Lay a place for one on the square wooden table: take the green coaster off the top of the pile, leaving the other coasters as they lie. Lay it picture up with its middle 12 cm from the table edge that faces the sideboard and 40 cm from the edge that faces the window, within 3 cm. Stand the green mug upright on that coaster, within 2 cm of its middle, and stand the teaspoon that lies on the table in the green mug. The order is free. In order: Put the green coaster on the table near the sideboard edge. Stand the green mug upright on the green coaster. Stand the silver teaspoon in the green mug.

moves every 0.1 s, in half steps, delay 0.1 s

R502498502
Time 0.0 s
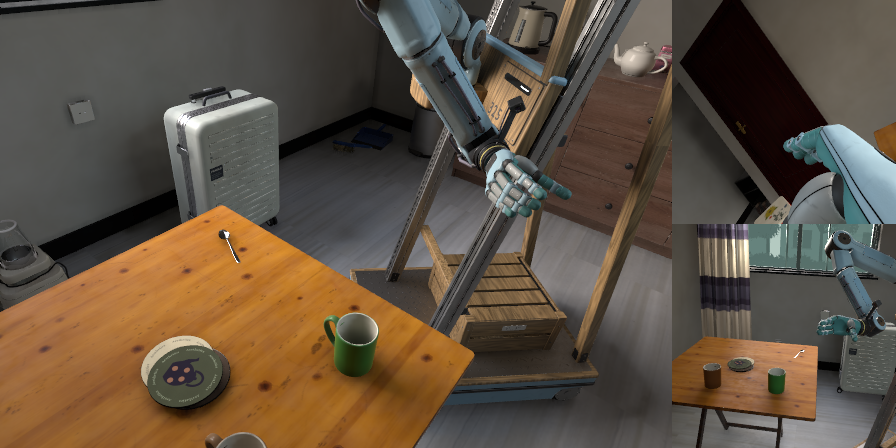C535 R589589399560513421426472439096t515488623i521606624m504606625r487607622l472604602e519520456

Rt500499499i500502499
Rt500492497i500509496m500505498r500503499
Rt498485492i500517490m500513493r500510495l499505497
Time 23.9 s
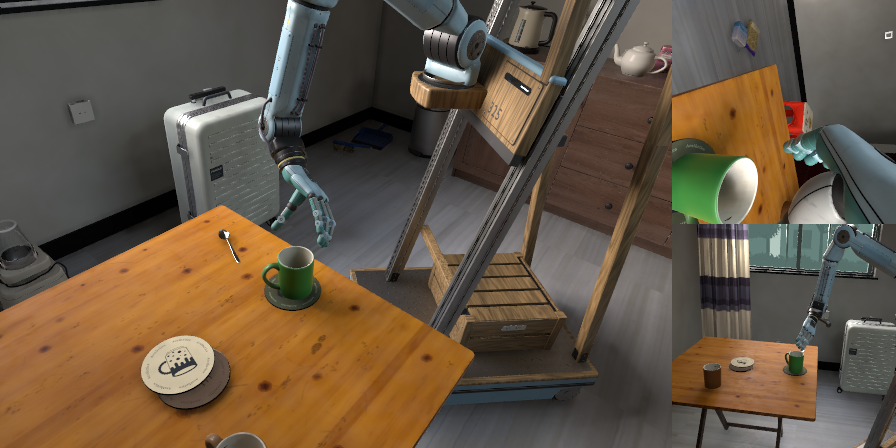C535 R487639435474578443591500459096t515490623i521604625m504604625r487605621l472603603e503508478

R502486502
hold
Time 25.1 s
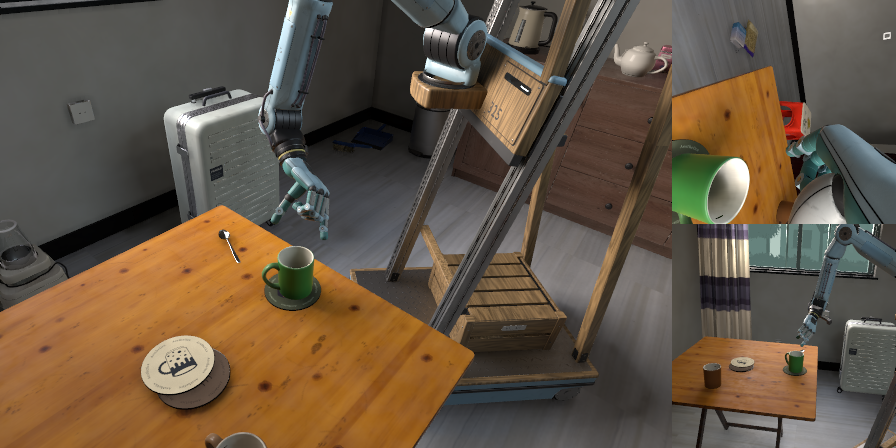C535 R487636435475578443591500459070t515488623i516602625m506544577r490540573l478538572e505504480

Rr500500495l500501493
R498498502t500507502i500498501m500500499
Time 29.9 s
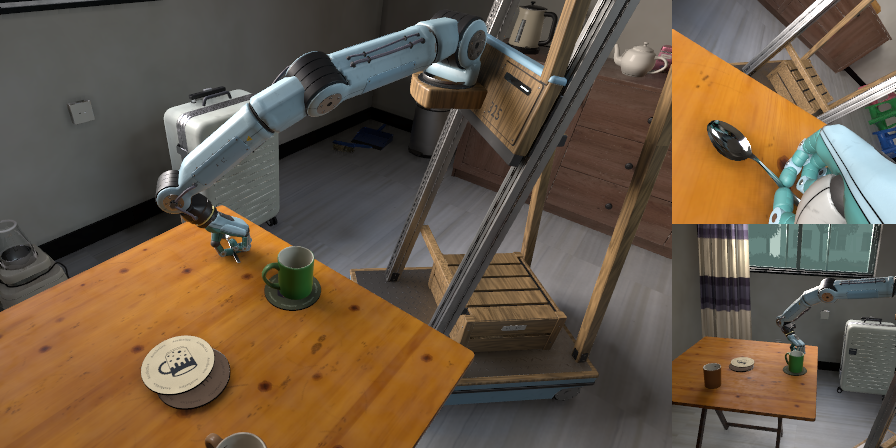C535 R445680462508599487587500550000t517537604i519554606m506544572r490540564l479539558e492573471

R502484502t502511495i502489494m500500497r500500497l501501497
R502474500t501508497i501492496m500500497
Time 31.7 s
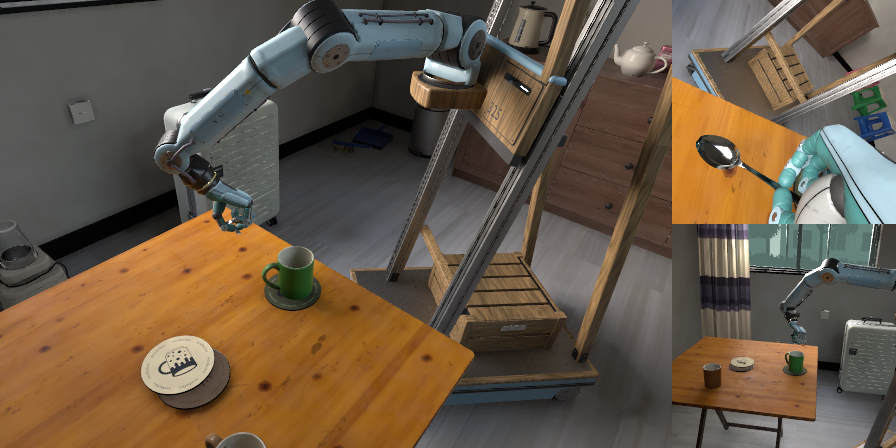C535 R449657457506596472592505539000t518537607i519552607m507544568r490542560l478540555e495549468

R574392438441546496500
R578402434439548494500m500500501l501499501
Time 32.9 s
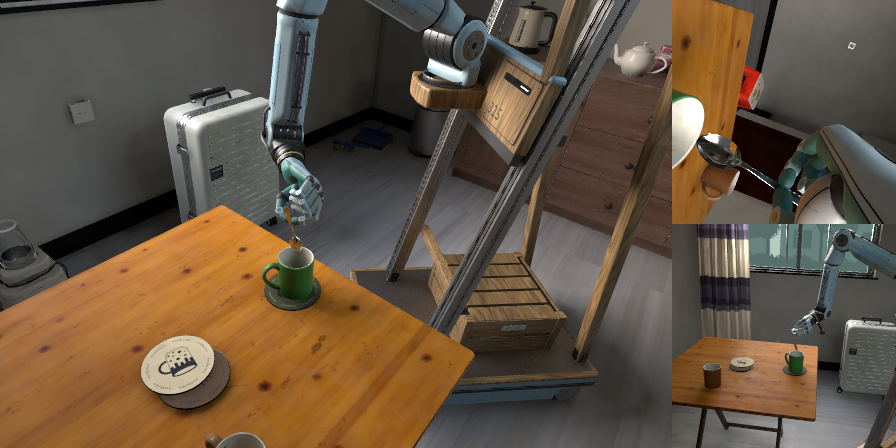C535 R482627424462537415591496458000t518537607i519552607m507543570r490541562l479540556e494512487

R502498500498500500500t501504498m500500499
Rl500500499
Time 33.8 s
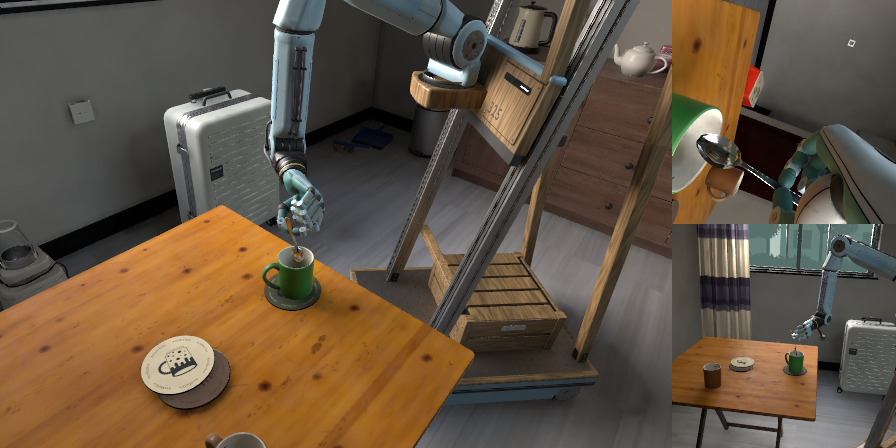C535 R483635424462535415591495458000t518537607i519552607m507543569r490541561l478540556e491521485

R511576507
R509560505
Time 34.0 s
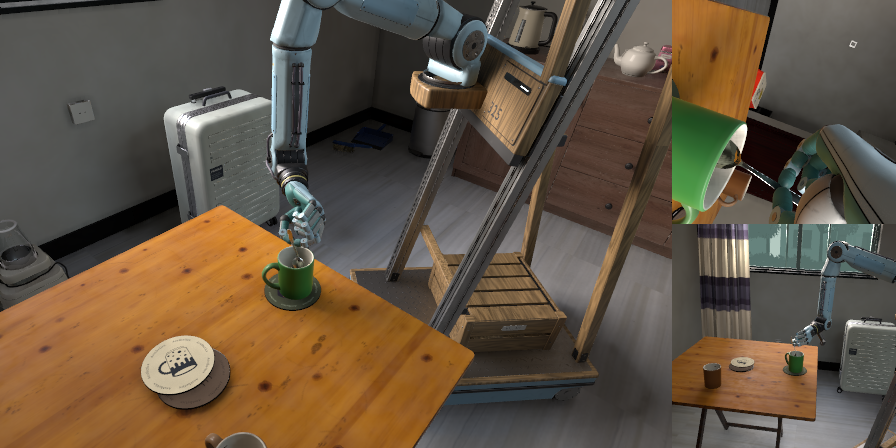C535 R484642424462535415591495458000t518537607i519552607m507543569r490541561l478540556e488528484

R504540504
hold
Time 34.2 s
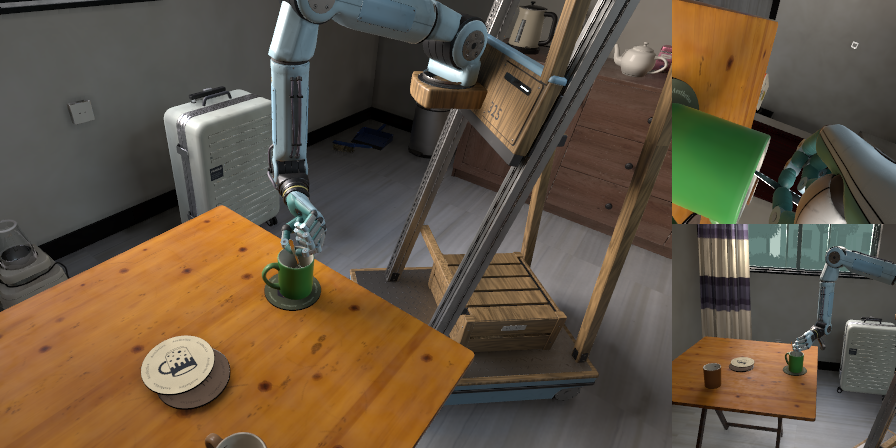C535 R484648425462535415591495458000t518537607i519552607m507543569r490541561l478540556e487533484

hold
hold
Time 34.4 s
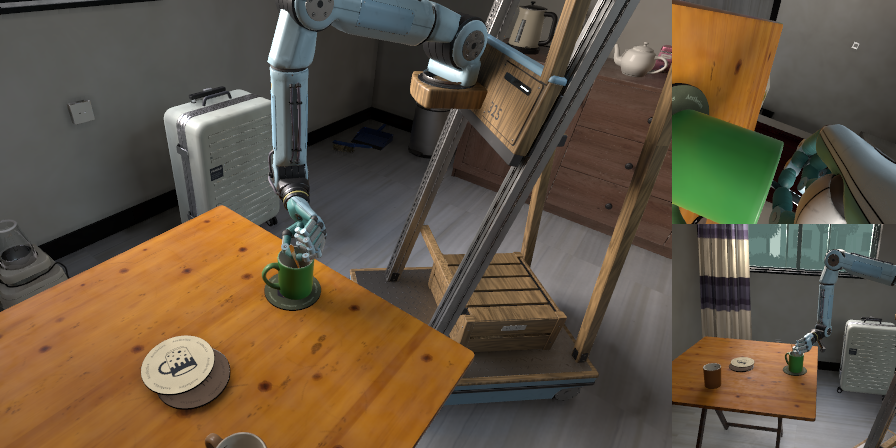C535 R485651425462535415591495458000t518537607i519552607m507543569r490541561l478540556e486536484

hold
Rt500502499i500498499
Rt501500500i500499500
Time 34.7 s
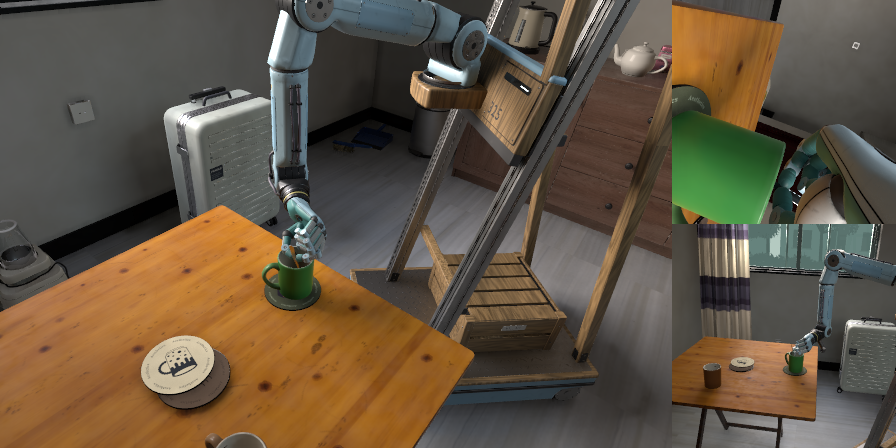C535 R485651425462535415591495458000t518537607i519552607m507543569r490541561l478540556e486536484

Rt500499500i500501500
hold
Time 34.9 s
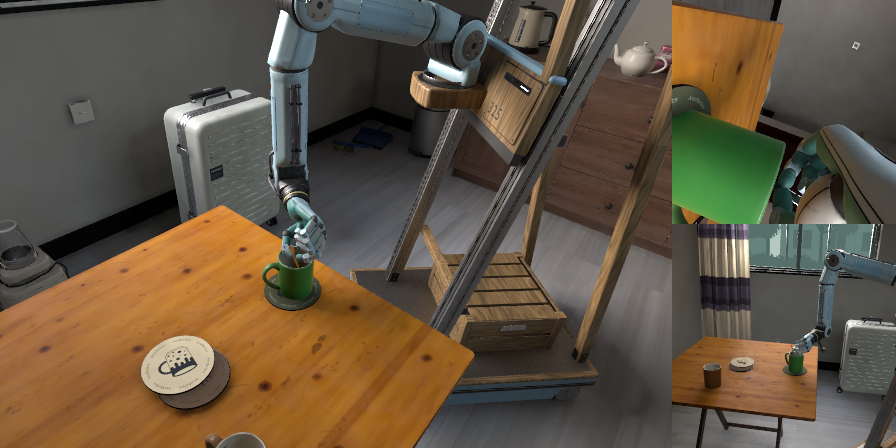C535 R484651425462535415591495458000t518537607i519552608m507543569r490541561l478540556e486536484

Rt500498500i500502500
Ri500502500
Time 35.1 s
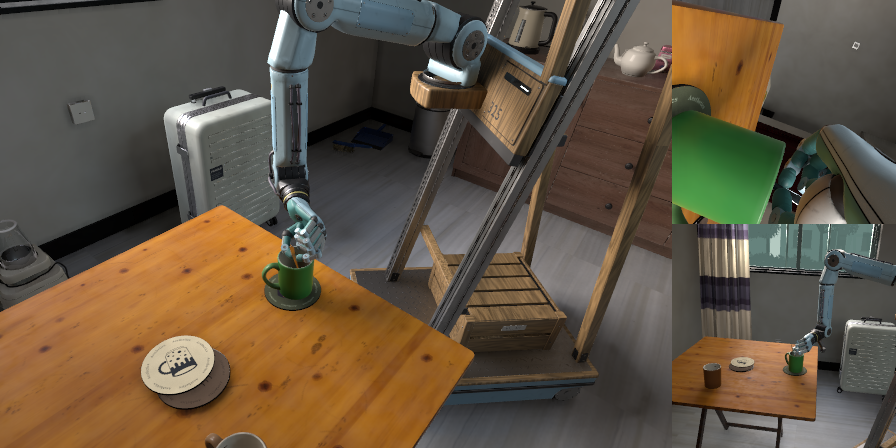C535 R484651425462536415591495458000t518536607i519553607m507543569r490541561l478540556e486536484

Rt500494500i499506500
Rt500492501i499510500m500500502r500500502l500500502
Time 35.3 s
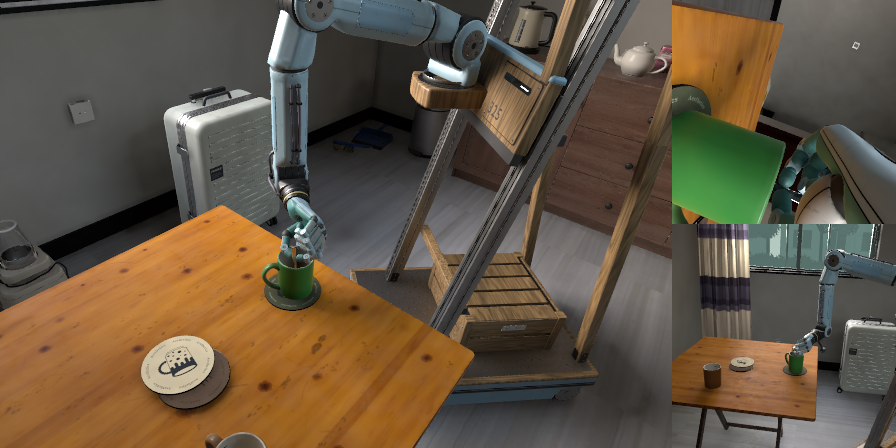C535 R484651425462536415591495458000t518535607i519555608m507543569r490541561l478540556e486536484

Rt500493500i499510500l501499502
Rt500497499m500499503l501499503
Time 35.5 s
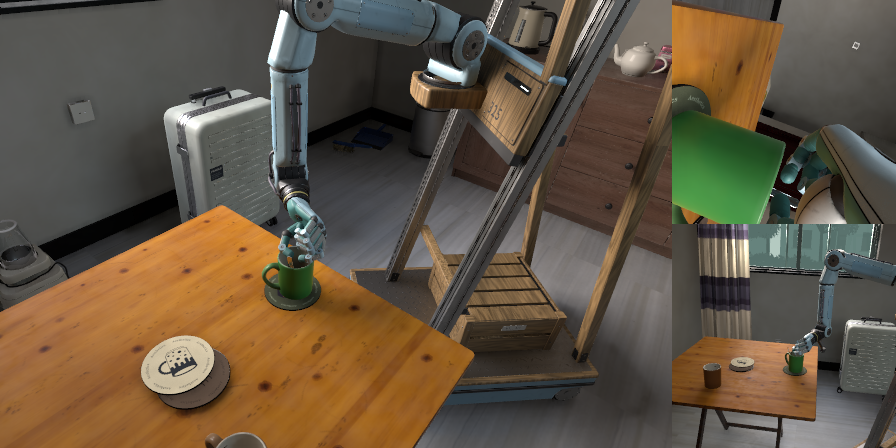C535 R484651425462536415591495458007t518530607i518561607m507543570r490541562l478540556e486536484

Ri499503500m500500503r500500502l500500502
hold
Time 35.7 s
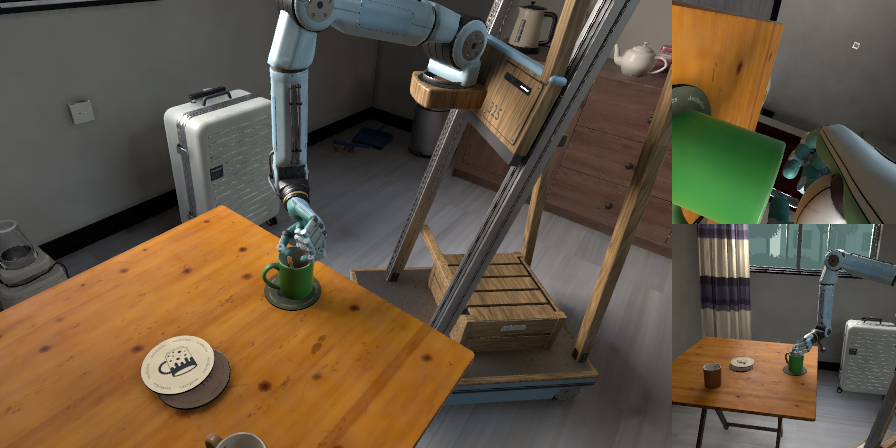C535 R484651425462536415591495458011t518528606i518565608m507543572r490541563l479539558e486536484

R505490508r500500502l500500501
R510476521m500501501r500499501
R515458533r500499501
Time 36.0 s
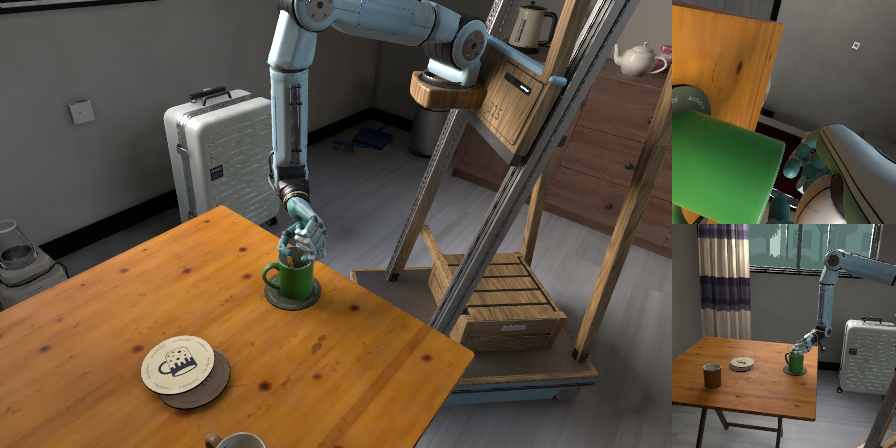C535 R485651425462536415591495458011t518528606i517566608m507543573r490541564l478539559e486536484

R520440540e511444513
R520420540r500500501e518424518
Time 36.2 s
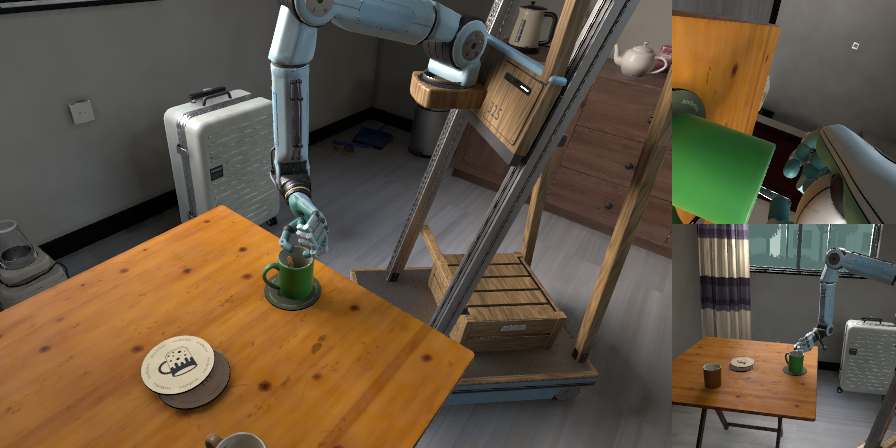C535 R486648428462536415590496458011t518528606i517566608m507544574r490541565l479539559e486533485

R520404542
R518398540
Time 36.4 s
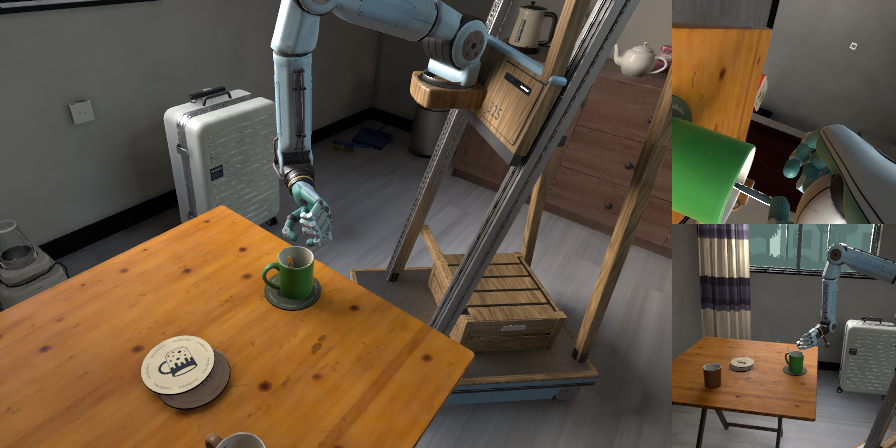C535 R487642431462535415590495458011t518528606i517566608m507544574r490540565l479539559e488527486

R516404535
R513428525
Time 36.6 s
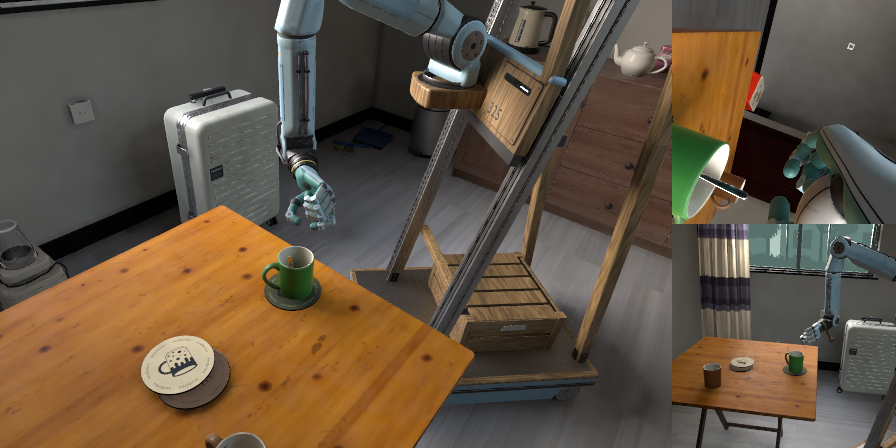C535 R489633435462536415590496457011t518528606i517566608m507544574r490541566l479539559e490518489

R509458513
hold
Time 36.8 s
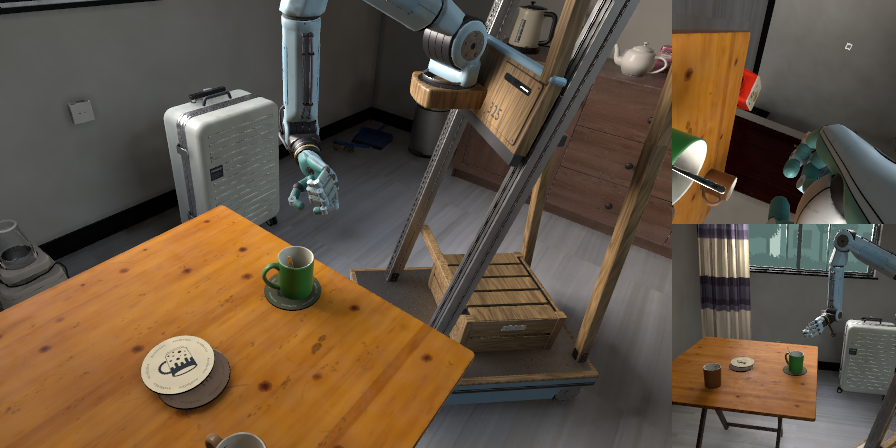C535 R490626437462536415590496458011t518528606i517566608m507544574r490541566l479539559e492511491

hold
hold
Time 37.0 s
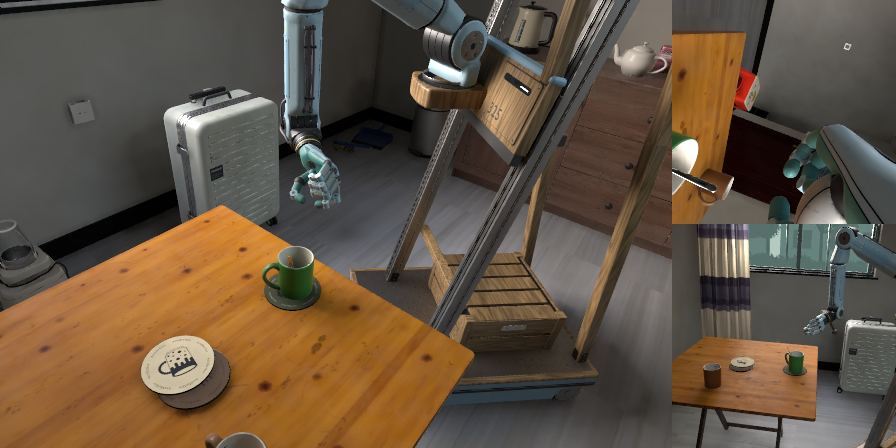C535 R490624438462536415590495458011t518528606i517566608m507544574r490541566l479539559e493510492

hold
hold
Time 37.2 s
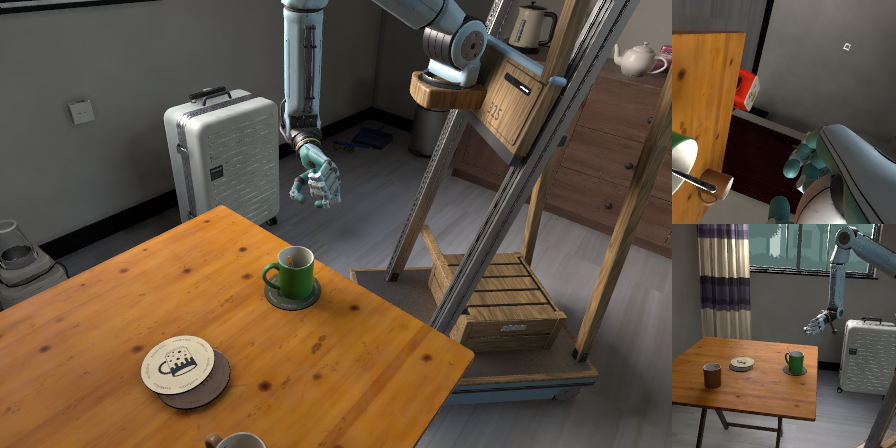C535 R490624438462536415590495458011t518528606i517566608m507544574r490541566l479539559e493509492

hold
hold
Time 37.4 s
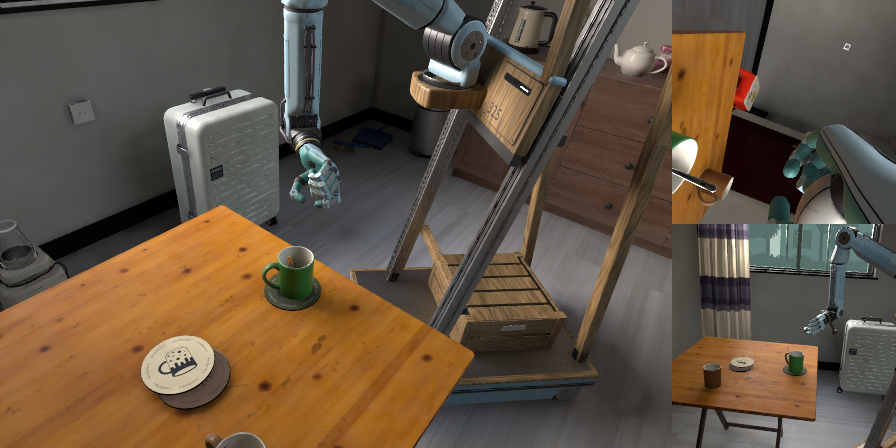C535 R490624438462536415590495458011t518528606i517566608m507544574r490541566l479539559e493510492

hold
hold
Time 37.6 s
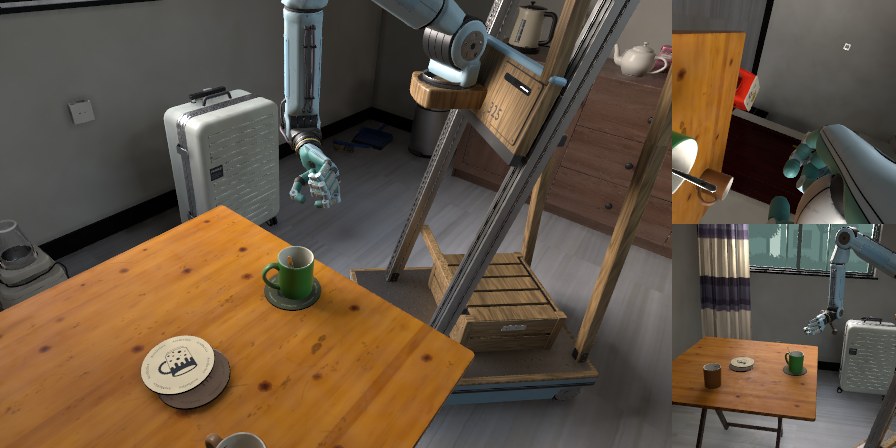C535 R490624438462535415590495458011t518528606i517566608m507544574r490541566l479539559e493510492

hold
hold
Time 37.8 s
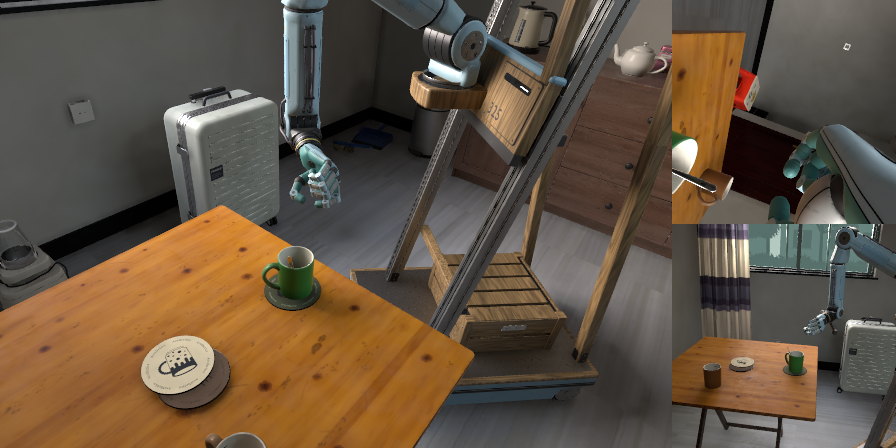C535 R490624438462535415590495458011t518528606i517566608m507544574r490541566l479539559e493510492

done
